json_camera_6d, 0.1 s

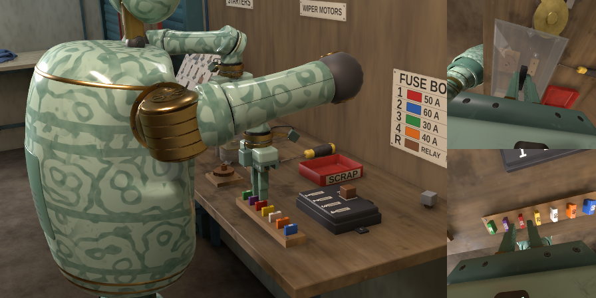R 87 103 1344, 5 95 32, 39 27 -88, 24. L 28 -88 1587, 5 95 32, 92 -17 35, 11. Base. Camera 1444, -5 -95 -32
{"right": {"position": [0.087, 0.103, 1.344], "rotation": [0.921, -0.168, 0.351, 0.385, 0.273, -0.881], "gripper": 0.024}, "left": {"position": [0.028, -0.088, 1.587], "rotation": [-0.382, -0.280, 0.880, 0.923, -0.167, 0.348], "gripper": 0.011}, "base": [0.000, 0.000, 0.000]}

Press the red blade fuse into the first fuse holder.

{"right": {"position": [0.087, 0.103, 1.344], "rotation": [0.921, -0.168, 0.351, 0.386, 0.275, -0.881], "gripper": 0.024}, "left": {"position": [0.028, -0.089, 1.587], "rotation": [-0.383, -0.280, 0.880, 0.923, -0.167, 0.348], "gripper": 0.000}, "base": [0.000, 0.000, 0.000]}
